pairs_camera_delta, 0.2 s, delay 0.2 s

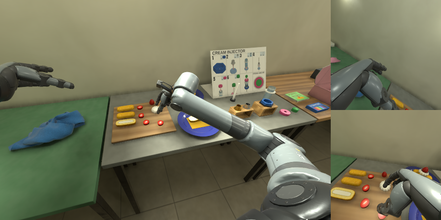R -31 -14 645, -46 72 51, -2 -59 81, 29, tips 16 15 124, 26 77 125, 6 44 75, -13 40 67. L -309 -89 380, 45 -5 89, 83 39 -39, 96, tips 17 13 122, 29 -106 123, 6 -107 125, -18 -107 121. Base. Head -23 39. Camera 502, 0 -78 -63

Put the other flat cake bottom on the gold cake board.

R: position x=-92 y=+11 z=-1 rotation rx=-0.5 ry=+0.4 rz=+0.3 grip=+1 thumb thumb_x=+0 thumb_y=+0 thumb_z=+0 index index_x=+0 index_y=+0 index_z=+0 middle middle_x=+0 middle_y=+0 middle_z=+0 ring ring_x=+0 ring_y=+0 ring_z=+0 | L: position x=+0 y=+0 z=+0 rotation rx=+0.0 ry=+0.1 rz=+0.0 | base forward=+0 left=+0 turn_left=+0.0
